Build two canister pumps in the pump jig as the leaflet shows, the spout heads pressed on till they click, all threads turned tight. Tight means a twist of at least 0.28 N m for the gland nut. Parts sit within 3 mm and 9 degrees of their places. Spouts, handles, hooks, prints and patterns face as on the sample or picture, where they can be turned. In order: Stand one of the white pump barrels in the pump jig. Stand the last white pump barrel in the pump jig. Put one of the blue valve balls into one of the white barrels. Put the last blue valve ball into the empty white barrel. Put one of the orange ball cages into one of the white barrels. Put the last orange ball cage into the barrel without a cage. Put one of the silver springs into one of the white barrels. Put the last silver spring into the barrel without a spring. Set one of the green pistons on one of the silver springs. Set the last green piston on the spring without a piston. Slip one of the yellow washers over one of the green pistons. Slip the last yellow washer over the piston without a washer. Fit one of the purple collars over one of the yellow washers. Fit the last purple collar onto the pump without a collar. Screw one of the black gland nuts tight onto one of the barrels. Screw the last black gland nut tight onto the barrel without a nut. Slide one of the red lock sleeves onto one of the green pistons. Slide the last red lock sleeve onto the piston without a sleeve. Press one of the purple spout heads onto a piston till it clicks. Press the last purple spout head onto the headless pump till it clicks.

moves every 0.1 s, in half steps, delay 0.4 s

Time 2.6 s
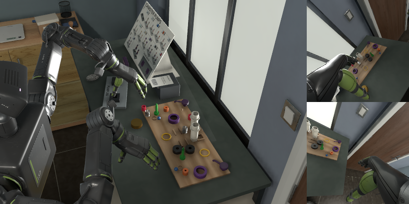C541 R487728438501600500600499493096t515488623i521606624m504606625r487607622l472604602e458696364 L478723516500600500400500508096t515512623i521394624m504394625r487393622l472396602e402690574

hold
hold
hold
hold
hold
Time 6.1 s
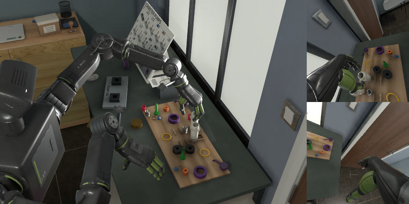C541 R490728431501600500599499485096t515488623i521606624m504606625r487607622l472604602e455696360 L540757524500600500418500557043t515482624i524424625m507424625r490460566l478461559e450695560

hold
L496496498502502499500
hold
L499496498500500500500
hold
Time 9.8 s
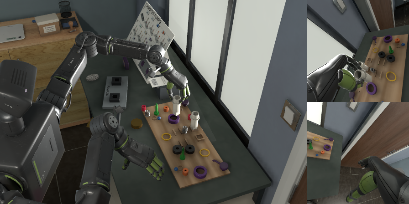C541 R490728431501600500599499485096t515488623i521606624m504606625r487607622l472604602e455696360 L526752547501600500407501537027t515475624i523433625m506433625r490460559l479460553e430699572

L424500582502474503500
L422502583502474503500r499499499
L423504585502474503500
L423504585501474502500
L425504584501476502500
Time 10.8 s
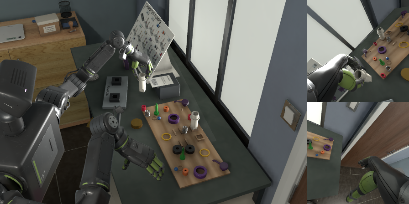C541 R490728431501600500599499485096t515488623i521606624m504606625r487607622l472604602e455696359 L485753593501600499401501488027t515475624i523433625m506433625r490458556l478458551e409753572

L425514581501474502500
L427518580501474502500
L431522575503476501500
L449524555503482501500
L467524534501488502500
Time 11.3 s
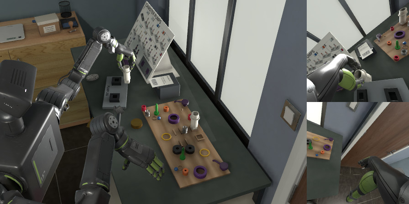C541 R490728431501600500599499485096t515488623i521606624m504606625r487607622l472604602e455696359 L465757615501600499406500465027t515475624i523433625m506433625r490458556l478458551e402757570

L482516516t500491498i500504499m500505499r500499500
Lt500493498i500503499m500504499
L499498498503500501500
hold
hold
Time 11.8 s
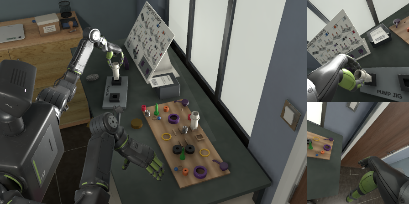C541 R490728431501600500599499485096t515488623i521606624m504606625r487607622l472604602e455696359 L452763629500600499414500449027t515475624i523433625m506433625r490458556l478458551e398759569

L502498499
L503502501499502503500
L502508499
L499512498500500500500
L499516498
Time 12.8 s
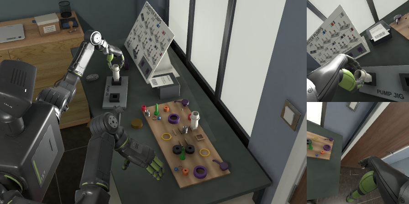C541 R490728431501600500599499485096t515488623i521606624m504606625r487607622l472604602e455696359 L452768631499600500414499449027t515475624i524433625m506432625r490457556l478458551e397760568

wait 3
Lt500496499i500501499m500502499
Lt500499500i500501500m500501500
Lt500502500i500498500m500498500
Lt500504500i500496500m500496500
Lt500505500i500493500m500493500r500501502l500501501
Lr500503503l500502503
Lt501502500m500497500r500503505l501502506
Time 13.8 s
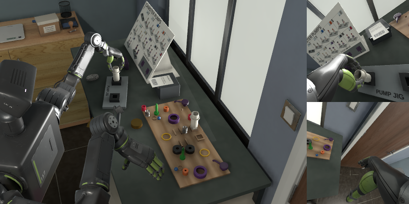C541 R490728431501600500599499485096t515488623i521606624m504606625r487607622l472604602e455696359 L452770630499600500414499449028t514476624i524433625m506432625r490457556l478458551e397761567

Lr500501506l500501504
L499486498t500502500i500498500m500498499l500500502
L499464498t500502500r500500502l500500502
L512448485500498500500m500499500r500500502
L539448460500494500500r500500502
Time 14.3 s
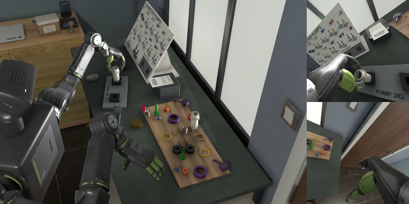C541 R490728431501600500599499485096t515488623i521606624m504606625r487607622l472604602e455696359 L452770630499600500414499449040t515481624i524426625m506425626r490460559l478460554e397761567

L559456440500492500500r500500502l501500501
L569472429500492500500
L574482426500492500500r500500501e515496502
L573488427499492498500l500501501e517492504
L571492428499492498500e522490505
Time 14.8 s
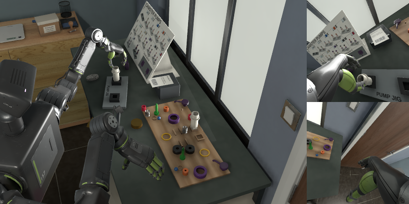C541 R490728431501600500599499485096t515488623i521606624m504606625r487607622l472604602e455696359 L456761627499600500415499448044t515483624i524424625m506424625r490460565l478460558e399758569

L574492429501492497500e526484508
L573494427501492497500
L573496427499492498500
L573498427500492500500
L574496426499492498500
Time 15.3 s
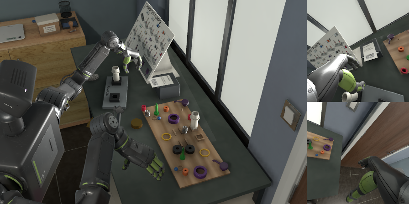C541 R490728431501600500599499485096t515488623i521606624m504606625r487607622l472604602e455696360 L474757610499600500419499442044t515483624i524424625m506424625r490460566l479461559e405756570

L571498428499492498500
L567500433499492498500
L563498438501494497500e529376520
L551498450501494497500e518324515
L540500459499494498500e530316491
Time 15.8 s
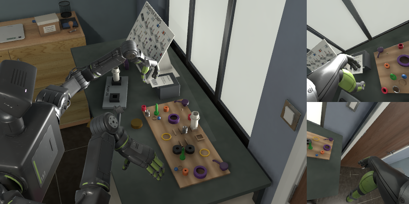C541 R490728431501600500599499485096t515488623i521606624m504606625r487607622l472604602e455696360 L498756588499600500424500435044t515483624i524424625m506424625r490460566l478461559e414747574

L539498460499494498500e542354469
L552500447499494498500e568388451
L568502435498494497500e588416437
L574506426499494498500e595444430
L575508423499492498500
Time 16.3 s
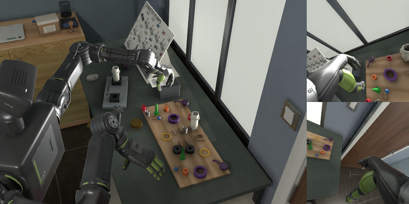C541 R490728431501600500599499485096t515488623i521606624m504606625r487607622l472604602e455696360 L514757574499600501428500430044t515483624i524424625m506424625r490460566l478461559e422709577

L573510424499492498500
L568512430501492497500
L556514442501494497500
L539516457499496498500
L520512476
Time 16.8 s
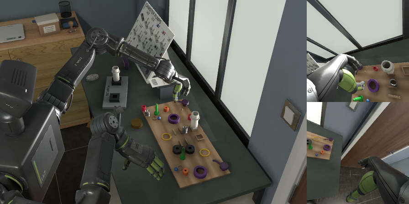C541 R490728431501600500599499485096t515488623i521606624m504606625r487607622l472604602e455696360 L533759557499600500433500426044t515483624i524424625m506424625r490460566l478461559e446688560

R497498499 L504504491
hold
hold
hold
hold
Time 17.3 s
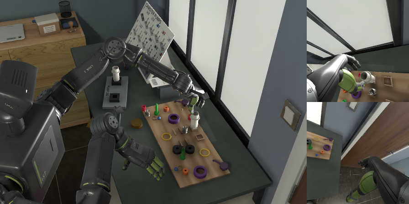C541 R490728431501600500599499485096t515488623i521606624m504606625r487607622l472604602e455696360 L547764543500600500437500422044t515483624i524424625m506424625r490460566l478461559e462689545

L499520498
L501542497501500502500
L501538497
L499520498t500495500i500504500m500505500
L497508499
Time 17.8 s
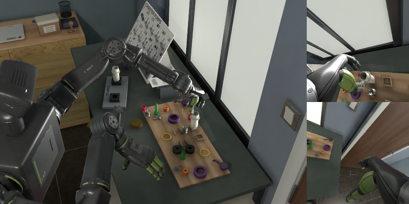C541 R490728431501600500599499485096t515488623i521606624m504606625r487607622l472604602e455696360 L547764543500600500437500422044t515483624i524424625m506424625r490460566l478461559e462689545

Li500504500m500505500
Lt500496500i500504500m500505500
Li500504500m500505500
L497498499t500497500i500504500m500505500
Lt500501500i500504500m500502500
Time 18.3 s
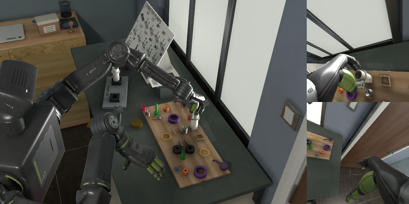C541 R490728431501600500599499485096t515488623i521606624m504606625r487607622l472604602e455696360 L548773543499600500437500422037t515479624i524427625m506427625r490460566l478461559e464692544

Li500504500m500499500
L496494498i500504500m500499500
L496476498i500504500
L491454496t500495499i499500499m500503499
L470434493500504500500t501493499i499500500m500504499r500500497l501499498
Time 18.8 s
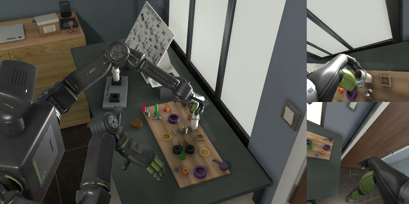C541 R490728431501600500599499485096t515488623i521606624m504606625r487607622l472604602e455696360 L548773543499600500437500422029t515477624i524433625m506433626r490460566l478461559e464692544

L443426488500506500500
L422436487500506500500i500503499r500500497l501500497
L409452490500508500500t500494499i500504499m500504499r500500497l500500498
L399464496498508501500t500493499i500504499r500500497l500500498
L396472503499508503500t500491498i499504499r500500497l500499498
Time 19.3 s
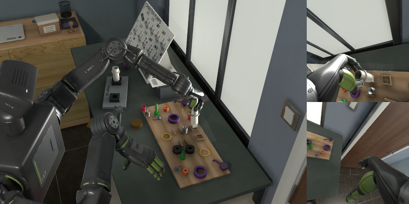C541 R491728431501600500599499485096t515488623i521606624m504606625r487607622l472604602e455696360 L545764543499600500436500423028t515477624i523434625m506433625r490460565l478461559e460688546

L396478510501506502500t500490498m500505498r500500497l501499498
L399484515501506502500t500489498i499505499l501499498
L416490516499506503500r500499497l500499498
L435494516499506503500l500500498e446580550
L443496518501504502500t501490498l500499498e459622548
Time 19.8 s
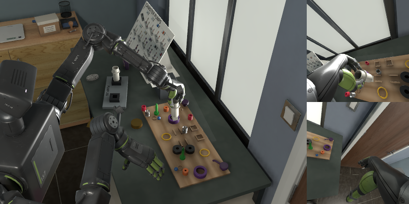C541 R490728431501600500599499485096t515488623i521606624m504606625r487607622l472604602e455696360 L521752541500600500431500428027t515476624i524435625m506434625r490460561l479460555e439682561

L449498517501504502500e478668537
L456498516501504502500r500499499l500499499e500692512
L460500515e506658491
L462500514501502502500
L461500517r499498499
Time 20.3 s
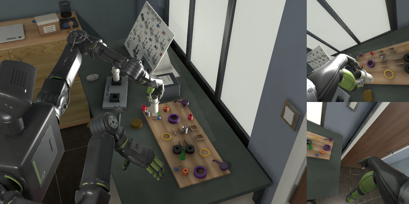C541 R490728431501600500599499485096t515488623i521606624m504606625r487607622l472604602e455696360 L500750545500600499427500432027t515476624i523435625m506434625r490459557l479459552e421703576

L459500521501502502500e476550491
L451502530499504503500e454540498
L437504543499506503500t501492499i500504499e434544496
L427506554500506500500t501493499i500503499m500504499e423550489
L424506563502506499500t501492499i500504499e412548483
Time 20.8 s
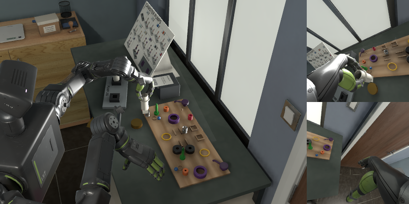C541 R490728431501600500599499485096t515488623i521606624m504606625r487607622l472604602e455696360 L489750549500600500425500434027t515476624i523435625m506434625r490458556l478458551e420740575

L426510571501508502500t500490498e407536482
L432512577501508502500t501489497m500505498e400518482
L440514582502508499500i499505499e403508480
L445516583502506499500t501488498i499507499m499507498e424512476
L452522586500506500500i499507498e447520474
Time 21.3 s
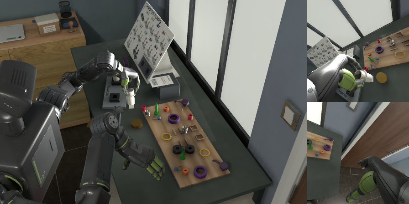C541 R490728431501600500599499485096t515488623i521606624m504606625r487607622l472604602e455696360 L472752562500600499422500438027t515476624i524435625m506434625r490457556l478458551e402754572

L460528583500508500500
L469534568
L481536542503504501500
L493526519
L499510506
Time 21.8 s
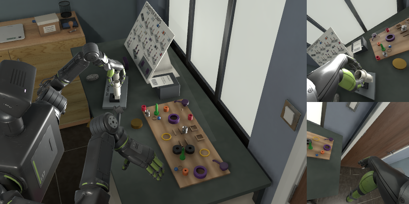C541 R490728431501600500599499485096t515488623i521606624m504606625r487607622l472604602e455696360 L456757584500600499417500444026t515476625i524436626m506434625r490457556l478458551e380758565

L500500500500500500500
hold
hold
hold
hold
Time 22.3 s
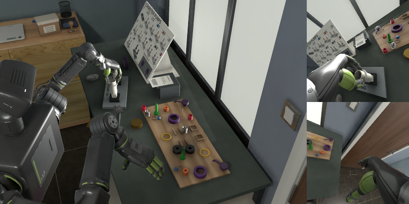C541 R490728431501600500599499485096t515488623i521606624m504606625r487607622l472604602e455696360 L451765596500600500415500447026t515476625i524436625m506435625r490457556l478458551e375762561

L502496496
hold
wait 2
L502500499505498504500
L503504498510496508500
L503508498509496506500
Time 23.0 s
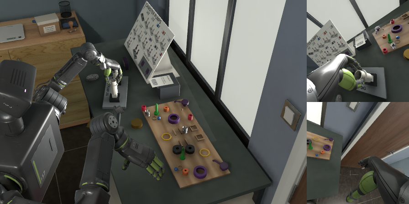C541 R490728431501600500599499485096t515488623i521606624m504606625r487607622l472604602e455696360 L452764595500600500415500447026t515476625i524436625m506435625r490457556l478458551e376762561

L501512497
L499516498
L499518498
L499514498
L499508498
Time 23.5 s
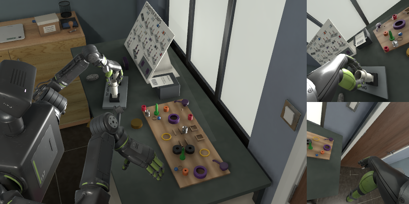C541 R490728431501600500599499485096t515488623i521606624m504606625r487607622l472604602e455696360 L452766596495600504417499445026t515476625i524436625m506435625r490457556l478458551e376761562

hold
hold
hold
Le513516494
Le529534487
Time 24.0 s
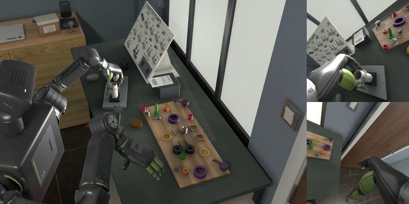C541 R490728431501600500599499485096t515488623i521606624m504606625r487607622l472604602e455696360 L452770596495600505417499445026t515476625i524436625m506435625r490457556l478458551e374763560

Le539540483
Le542538484
Le544534484
Le540530485
hold
hold
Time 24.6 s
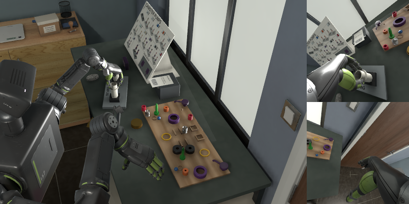C541 R490728431501600500599499485096t515488623i521606624m504606625r487607622l472604602e455696360 L452770596496600505417499445026t515476625i524436625m506435625r490457556l478458551e380768558

hold
L497500499t500492498i499503499m500503499
L496496498t500499500i500501500m500501500e490490506
L496474498498502501500t500502500i500498500m500498500e480468524
L502450492500506500500t500504500i500496500m500496500e476448538
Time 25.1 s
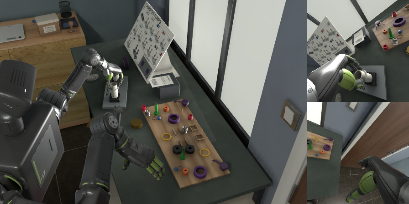C541 R490728431501600500599499485096t515488623i521606624m504606625r487607622l472604602e455696360 L452770596495600505417499445026t515476625i524436625m506435625r490457556l478458551e388774555

L520450467499518498500t500506500i500491500m500491500r500501501l500501501e479444539
L535462439499530498500t500498500i500498500m500499500r500501502e496460528
L542478423499536498500t500494500i500501500r500502506l501502505e515482517
L546490418499538498500m501504500r500501504l501501503
L547498420497538499500r501503504l501502504
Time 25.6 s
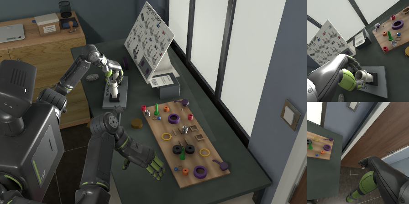C541 R490728431501600500599499485096t515488623i521606624m504606625r487607622l472604602e455696360 L453764594495600505415498448033t515480625i524433625m506432625r490457556l478458551e384768560

L545500421497536499500r500501505l501502503
L544502419497536499500
L545502421499538498500r500499503l500500502
L545504421499538498500
L545506421497536499500r500500501
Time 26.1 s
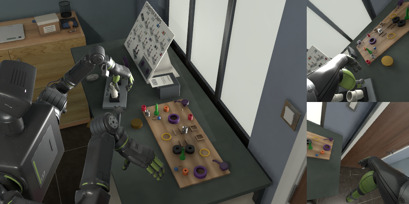C541 R490728431501600500599499485096t515488623i521606624m504606625r487607622l472604602e455696360 L464760576497600505403499476028t515475625i524432625m506432626r490459561l479460555e387762565

L545508421497536499500l500499501
L545510421497538499500
L545510421497538499500e540458520
L545510421499536498500e541452522
L545512421498536497500e549442519
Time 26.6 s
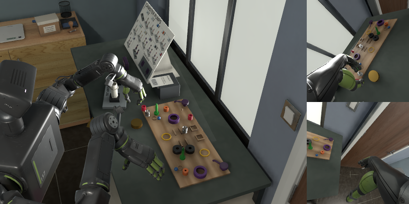C541 R490728431501600500599499485096t515488623i521606624m504606625r487607622l472604602e455696360 L479762552499600504401498515028t515475625i524432625m507432626r490460566l479461559e396757570

L546512422496536498500
L541510430497534499500
L536510436499532498500
L533510440499530498500
L534510441497528499500e573340474
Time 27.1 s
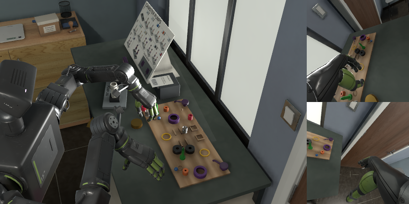C541 R490728431501600500599499485096t515488623i521606624m504606625r487607622l472604602e455696360 L493766531500600503413499549028t515475625i524432625m507432626r490460566l478461559e408744576

L538512439497528499500
L543516432496532498500
L547518424498536497500
L547522420497538499500
L546524418497538499500
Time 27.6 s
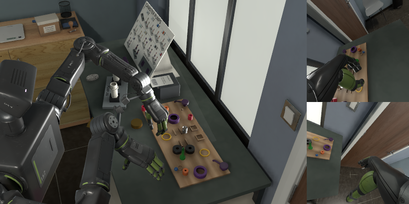C541 R490728431501600500599499485096t515488623i521606624m504606625r487607622l472604602e455696360 L502769515500600503429498570028t515475625i524432625m507432626r490460566l478461559e426707575

L543528422497538499500
L541532425497538499500e578520429
L530536442497532499500e566502424
L518532461497524499500e549488430
L509518480499512498500e528492457
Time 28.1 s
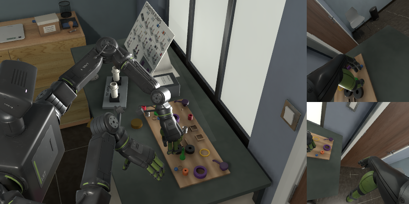C541 R491728431501600500599499485096t515488623i521606624m504606625r487607622l472604602e455696360 L516777494500600501459499591028t515475625i524432625m507432626r490460566l478461559e452698560

L502504492e509498485
hold
hold
hold
hold
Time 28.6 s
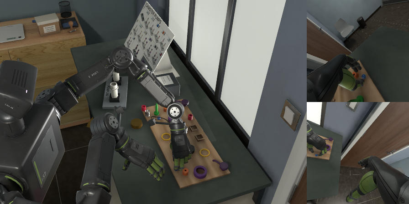C541 R491728431501600500599499484096t515488623i521606624m504606625r487607622l472604602e455696360 L523784483500600500480500598028t515475625i524432625m507432626r490460566l478461559e467699543

R498500497 L499496498
R496506498e500510500 Le499504498
R496516498e500520500 L497496499e497510499
R497524499e500528500 Le494514501
R497528499e501532502 Le494514501
